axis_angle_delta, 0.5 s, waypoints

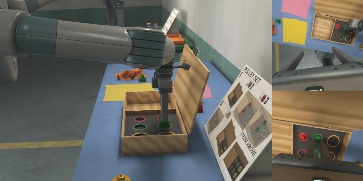R 635 -158 883, 0 0 -100, -33 -94 0, 21. L 547 139 1172, 0 0 -100, 0 -100 0, 128. Base. Camera 177 -1153 1379, 31 89 -33, 94 -34 -4

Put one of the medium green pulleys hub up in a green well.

right position: 0.0 0.0 -1.5; gripper: 1.5
left position: 0.0 0.0 0.0; rotation: 0.01 -1.00 -0.01 0.1
